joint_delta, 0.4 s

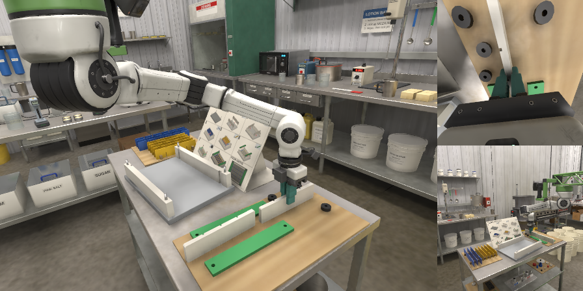R joints -38 78 109 86 -79 -71 129, 805 -68 50, 0 0 -100, -2 -100 0, 11. Torso joints 525. Base. Camera 301 -525 526, 46 79 -39, 84 -53 -7

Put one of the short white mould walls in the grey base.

R485555466553458460478489
